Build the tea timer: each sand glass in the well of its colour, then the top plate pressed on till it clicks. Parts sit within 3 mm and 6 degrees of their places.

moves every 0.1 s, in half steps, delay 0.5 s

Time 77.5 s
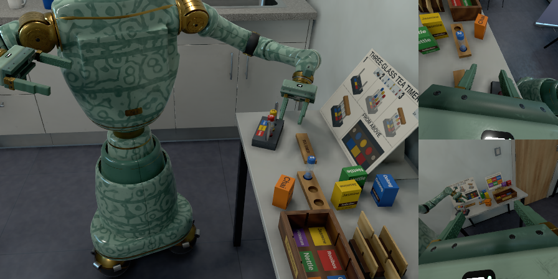C535 R415600455597522489487505401110e306619496 L568667513470566431408500539050e544641610

L512502460499490498500
L505500481
L502500495500498500500
L500500500
hold
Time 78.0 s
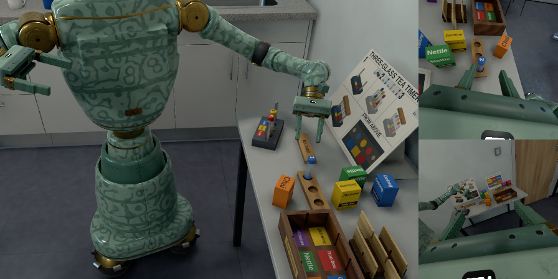C535 R415600455597522489487505401110e306619496 L577668488485567428402500521050e551643590

L499502498
L500512494
L500524489
L498534484
L498536479
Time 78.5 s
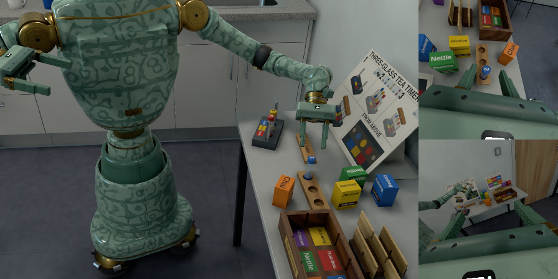C535 R415600455597522489487505401110e306620496 L579668483488567427401500516050e551643586

L497532482
L498522486497498499500
L497512493e490514491
L497504499500500500500
L500500500
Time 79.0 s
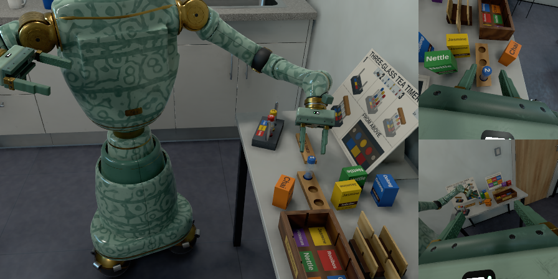C535 R415600455597522489487505401110e306620496 L579673480488567427401500516050e550645583

L500498500500500500460
L500498500500500500460
L500500500500500500464
hold
L500496500
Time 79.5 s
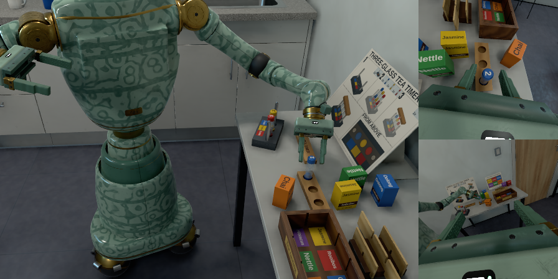C535 R415600455597522489487505401110e306619496 L578679477489567426401501516050e548649580

L501484502
L500468504
L498456520500504500500
L496452543500508500500
L492470575500516500500e507478562
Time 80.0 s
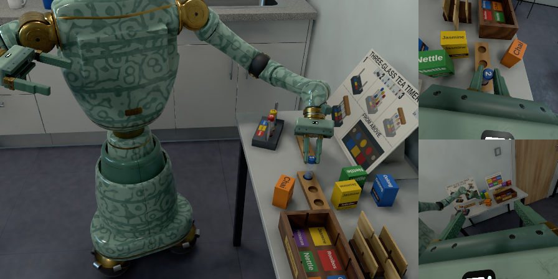C535 R415600455597522489487505401110e306619496 L579678477489567426401500516022e548648579

L489490598500520500500e496482580
L487498609501524502500e491480586
L484498611501524502500e488478581
L484496611500526500500e484478576
L484494611500526500500e479478569
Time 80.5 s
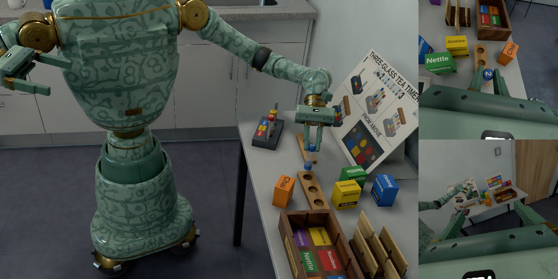C535 R415600455597522489487505401110e306620496 L578669483486567427402501519022e550644584

L488490611501524502500e477480564
L490490610501520502500
L487492609503518501500
L480494604502516499500
L459504584500512500500
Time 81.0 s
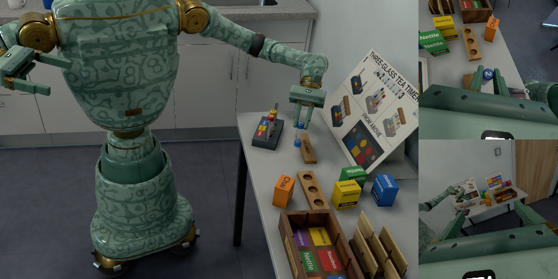C535 R415600455597522489487505401110e306620496 L574668512472567431408502540022e547639606

L441514561
L446514538
L463510520
L482506508
hold
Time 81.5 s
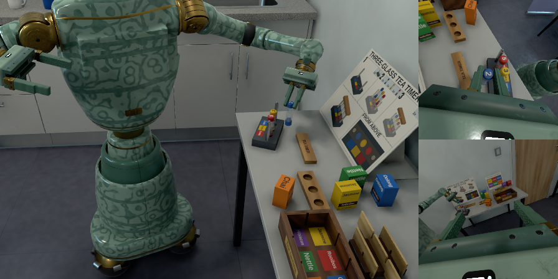C535 R415600455597522489487505401110e306620496 L570666539461567437416502554022e539635622

L498500501
hold
hold
L500508500501502502500
L498516501502502504500
